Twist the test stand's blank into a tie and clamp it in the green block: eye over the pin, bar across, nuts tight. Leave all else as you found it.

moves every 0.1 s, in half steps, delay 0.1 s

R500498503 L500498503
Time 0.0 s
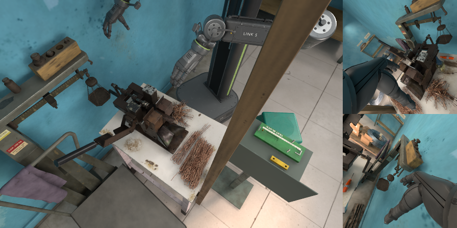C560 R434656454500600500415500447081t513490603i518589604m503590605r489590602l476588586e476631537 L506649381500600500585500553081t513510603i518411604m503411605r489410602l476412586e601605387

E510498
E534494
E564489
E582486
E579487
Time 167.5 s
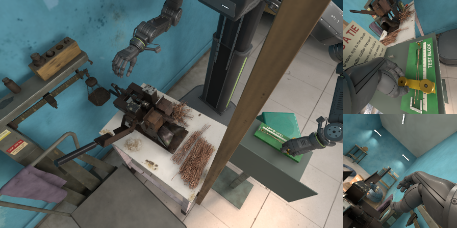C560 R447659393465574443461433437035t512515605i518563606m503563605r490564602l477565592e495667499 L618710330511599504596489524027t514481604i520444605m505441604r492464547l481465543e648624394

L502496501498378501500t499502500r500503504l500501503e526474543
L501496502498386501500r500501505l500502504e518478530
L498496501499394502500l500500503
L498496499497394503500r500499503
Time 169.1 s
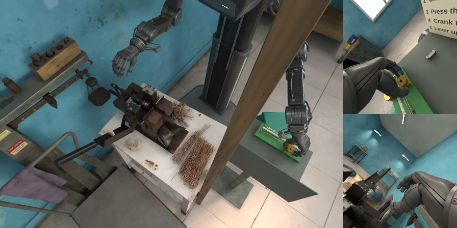C560 R447659393465574443461433437035t512515605i518563606m503563605r490564602l477565592e495667499 L619710330491599507424489564034t513484604i520437605m505438605r492466556l482467550e621658416

L496498499500460500500t500495500i500504500m500505500e650348371
L502502508504448501500e646306326
L509506516506436500500i500504500m500505500e585322324
L508502514506430500500t499496500i500504500m500500499e523366349
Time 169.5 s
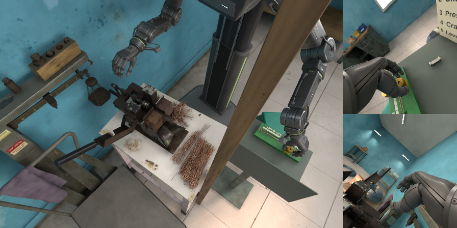C560 R447659393465574443461433437035t512515605i518563606m503563605r490564602l477565592e495667499 L618710329489599503411489543027t513480604i520441605m505440606r492466556l482467550e642633394

L505496509504438499500t499496500i500504500e496410391
L502494508501458498500i500504500m500499500e488448431
L503496503502504499500t500497499i499501500m500503500e496440447
L503498503500562500500t501491498i499504499m500506499r500500498l500500498e509428464
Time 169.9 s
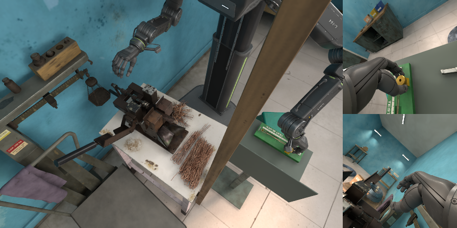C560 R447659393465575443461433437035t512515605i518563606m503563605r490564602l477565592e495667500 L618710330490599501401490513023t512477605i521443606m505440605r492466556l482467550e641621379

L501498502501610502500t501491497e522430490
L497500503501636502500t501488497i499504499m500505499r500500497e539470545
L497498503502646501500t500486496i499504499m500504499l500500498e549504588
L499498502500648500500t500486495i499505498m500506498r500500498e548522607
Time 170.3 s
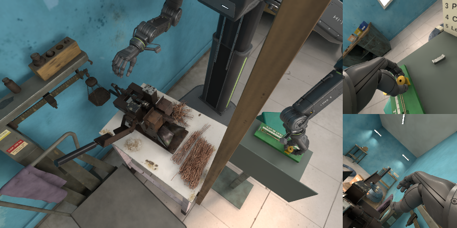C560 R447659393465574443461433437035t512515605i518563606m503563605r490564602l477565592e495667499 L618711330491599508425488565020t514476604i520444605m505443605r492466553l482467548e647614382

L500496500498644499500t500485495i499507498m500508497r500500498l501500498e537514592
L500498500496636499500t500485495i499508498r500500498l501499498e527496561
L500498500496626501500r500500498e516494537
L498496501497610503500i499507498r499500498l500500498e509494518
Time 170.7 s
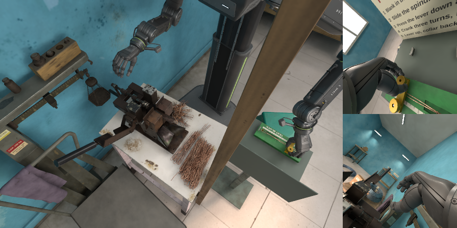C560 R447659393465574443461433437035t512515605i518563606m503563605r490564602l477565592e495667499 L618711330500599512495488599019t514475604i520445605m505443604r492466551l483466545e652614394

L498496501497594503500e504496507
L498496501496584501500t499484495r500499498l500500498e498496492
L499496498496582499500e495512497
L499496498498584501500e489548520
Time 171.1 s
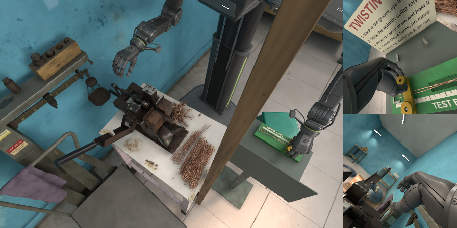C560 R447659393465574443461433437035t512515605i518563606m503563605r490564602l477565592e495667499 L618711331505599510548488587019t513476604i520445605m505444604r492466548l482466543e652614395

L496496499499588502500e478582535
L494496502499598504500m500506498r499499499l500499500
L494498502499616504500
L494498502501632502500
